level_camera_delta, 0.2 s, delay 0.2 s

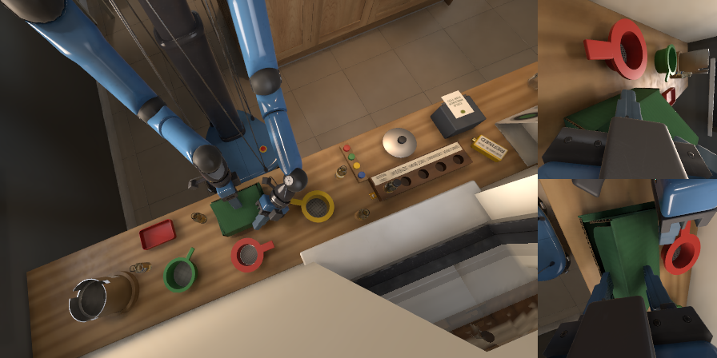R -197 808 175, 12 95 -28, 37 -31 -88, 50. L -128 860 91, -61 58 -54, -71 -70 5, 0. Base. Camera 1741, -10 95 28, 99 10 0

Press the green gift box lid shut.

R499511503489500496499 L499501500500500500500 B500500500
